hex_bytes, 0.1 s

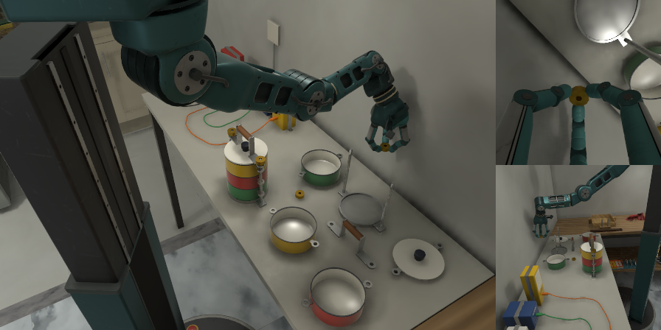R 361 695 861, 13 99 8, -72 4 69, 22, tips 0 -19 152, 17 10 152, -16 10 152. Base. Camera 860, -2 66 75, 100 4 0

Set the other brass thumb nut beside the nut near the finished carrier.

83E7F781F7D67CB9ADF3B800800800800800800800800800800800800
